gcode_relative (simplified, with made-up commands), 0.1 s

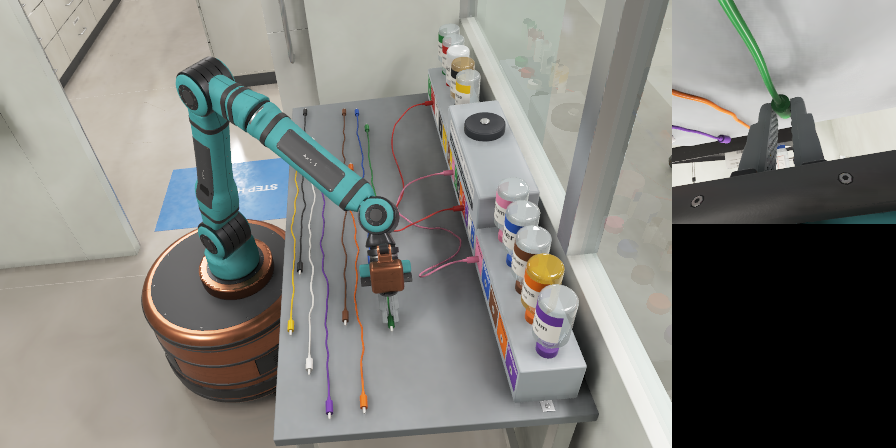R 646 -520 30, 11 -72 -68, 99 16 0, 13. Camera 733 -1285 1031, -16 72 -68, 99 12 -11

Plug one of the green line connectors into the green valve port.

G91 G1 X7.2 Y10.4 Z15.5 A0.0 B0.0 C4.6 S0.2
